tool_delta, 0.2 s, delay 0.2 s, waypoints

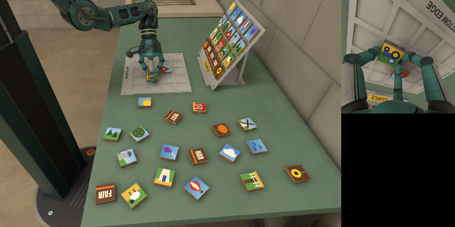R -71 530 809, 4 100 5, -7 -5 100, 42, tips 0 -52 154, 15 9 151, -16 9 152. Base. Camera 1378, 1 69 72, 100 -1 0

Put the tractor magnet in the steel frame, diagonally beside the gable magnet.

R502500504500499499485t500506500i499500500m502499499 B500500500
